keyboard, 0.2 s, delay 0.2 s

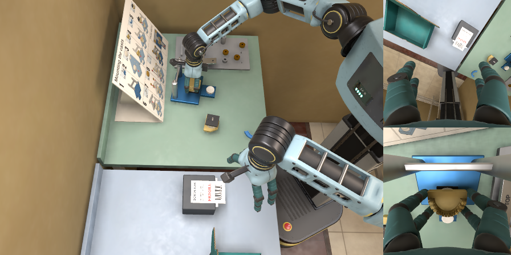R 27 1082 782, 0 100 0, 15 0 99, 66, tips 19 -40 131, 19 42 131, -19 33 131, -19 -32 131. L 157 754 260, 0 100 0, -43 0 90, 112, tips 19 66 131, 19 -66 131, -19 -66 131, -19 66 131. Camera 1139, 2 88 47, 100 -2 0

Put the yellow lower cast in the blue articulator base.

R> r1 x15
